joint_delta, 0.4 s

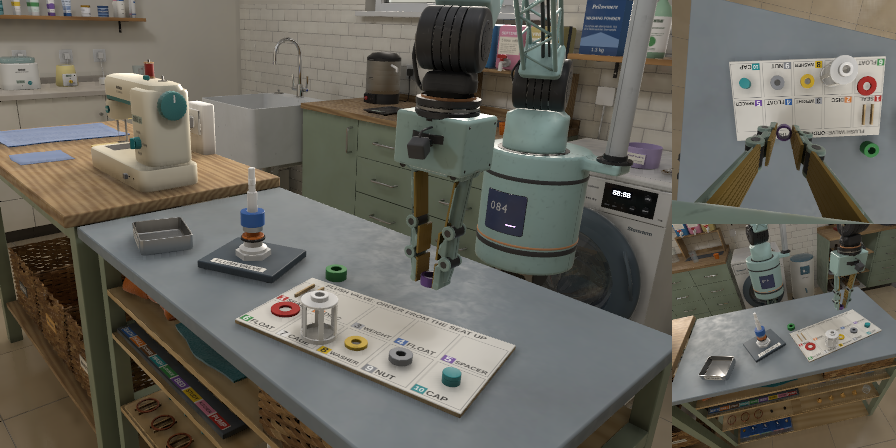R joints -22 49 81 -1 51 19, 871 331 119, -1 -2 -100, 5 -100 2, 28. Torso joints 147. Camera 1529 843 477, -63 -70 -33, -75 66 3

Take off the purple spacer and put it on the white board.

R452543474508478543491
